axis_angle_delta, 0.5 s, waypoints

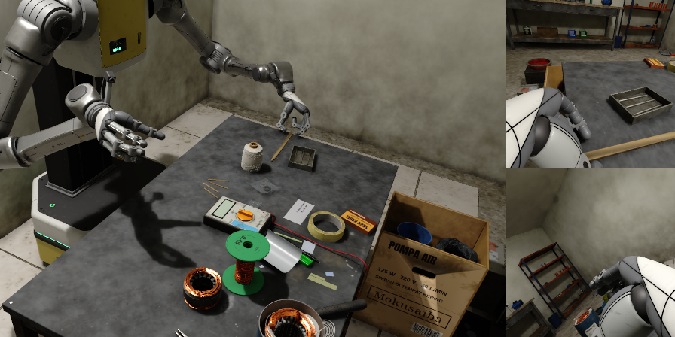R 501 -406 255, 96 19 -19, 24 -94 24, 104, tips 9 -10 133, 25 112 135, 7 113 135, -11 113 131. L 621 240 14, 3 -62 -79, -100 -5 0, 18, tips 16 -27 122, 17 -74 124, 7 -47 80, -11 -44 72. Camera 1001 -1098 752, -29 78 -55, 90 41 11

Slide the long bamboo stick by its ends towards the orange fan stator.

right position: 0.0 0.0 0.0
left position: 0.0 -0.3 -1.2; rotation: 0.85 0.23 0.47 0.1; gripper: 1.8; thumb: 0.0 0.0 0.0; index: 0.0 0.0 0.0; middle: 0.0 0.0 0.0; ring: 0.0 0.0 0.0
